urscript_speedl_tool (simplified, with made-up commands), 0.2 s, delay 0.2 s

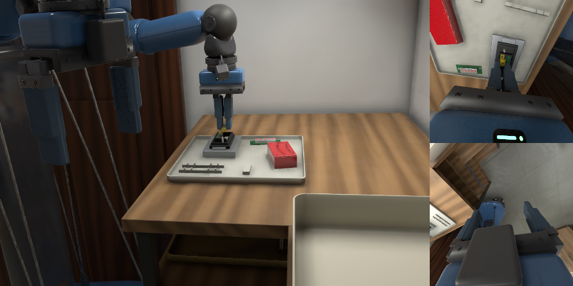R -132 122 411, 0 100 0, -51 0 -86, 94. L 7 261 916, 0 100 0, -98 0 18, 9. Base. Camera 331, -2 32 95, 100 6 0

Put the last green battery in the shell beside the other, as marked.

right: speedl(in_tool([0.000, 0.000, 0.000, 0.00, 0.00, 0.00]), a=5)
right: rq_move(0)
left: speedl(in_tool([0.000, 0.000, 0.043, 0.00, 0.00, 0.00]), a=5)
left: rq_move(238)
set_base([0.000, 0.000, 0.00])
